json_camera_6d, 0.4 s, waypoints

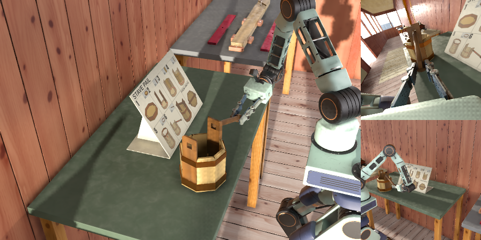R 219 -11 1619, -56 69 -46, -80 -32 50, 26. Base. Camera 1856, -3 -82 -57
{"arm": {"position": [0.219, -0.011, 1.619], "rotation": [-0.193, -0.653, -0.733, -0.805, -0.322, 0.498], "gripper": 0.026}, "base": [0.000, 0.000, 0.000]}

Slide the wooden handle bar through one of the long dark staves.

{"arm": {"position": [0.227, -0.068, 1.583], "rotation": [-0.400, -0.372, -0.838, -0.782, -0.337, 0.523], "gripper": 0.000}, "base": [0.000, 0.000, 0.000]}
